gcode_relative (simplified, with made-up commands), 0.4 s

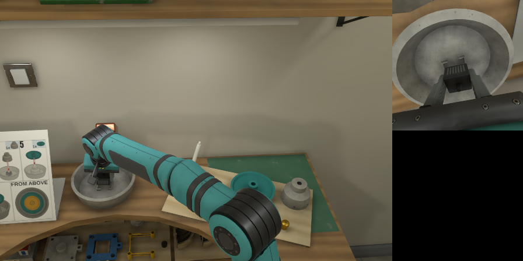R 445 729 62, 20 20 -96, -39 91 11, 45. Camera -332 165 1034, 74 22 -64, 31 -95 3

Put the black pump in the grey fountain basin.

G91 G1 X0.6 Y0.1 Z-4.9 A0.1 B0.6 C0.1 S35.0
